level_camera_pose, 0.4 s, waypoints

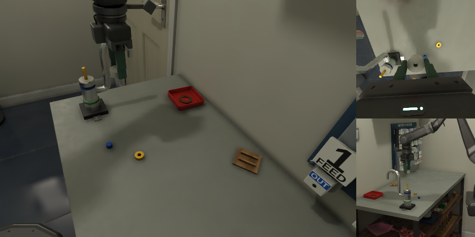R -134 267 485, 1 100 0, 50 0 -86, 43. Base. Camera 481, 5 66 75, 100 -7 0
R467567371501600500550500414043 B500500500

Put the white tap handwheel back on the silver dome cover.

R436570392500600500550500414040
